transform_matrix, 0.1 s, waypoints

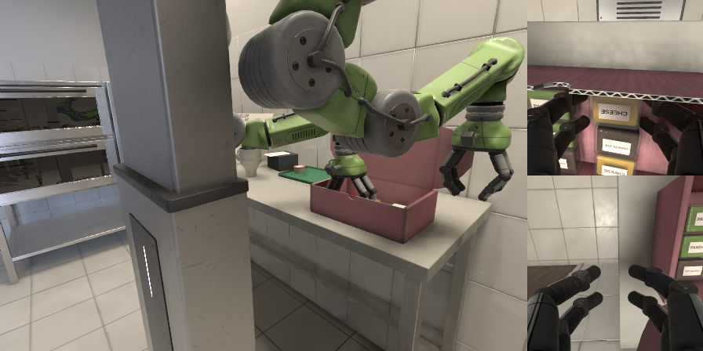R 424 -282 118, 4 0 -100, 0 100 0, 32, tips 18 -24 146, 18 24 146, -18 24 147, -18 -24 146. L 351 -38 28, 0 -14 -99, 0 99 -14, 62, tips 18 39 147, 18 -40 147, -18 -40 146, -18 39 147. Base. Camera -269 -425 315, 61 75 -26, 77 -64 -4
right matrix: -0.999 0.001 0.036 0.424 0.001 1.000 0.004 -0.282 -0.036 0.004 -0.999 0.118; gripper: 0.032; thumb: 0.018 -0.024 0.146; index: 0.018 0.024 0.146; middle: -0.018 0.024 0.147; ring: -0.018 -0.024 0.146
left matrix: -1.000 0.000 -0.005 0.351 0.001 0.990 -0.138 -0.038 0.005 -0.138 -0.990 0.028; gripper: 0.062; thumb: 0.018 0.039 0.147; index: 0.018 -0.040 0.147; middle: -0.018 -0.040 0.146; ring: -0.018 0.039 0.147
base: 0.000 0.000 0.000

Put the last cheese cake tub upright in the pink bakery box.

right matrix: -0.999 0.001 0.033 0.424 0.001 1.000 -0.004 -0.282 -0.033 -0.004 -0.999 0.118; middle: -0.018 0.024 0.146
left matrix: -1.000 0.000 -0.005 0.351 0.001 0.990 -0.140 -0.037 0.005 -0.140 -0.990 0.028; gripper: 0.067; thumb: 0.018 0.042 0.147; index: 0.018 -0.042 0.147; middle: -0.018 -0.042 0.146; ring: -0.018 0.042 0.147
base: 0.001 0.000 0.000
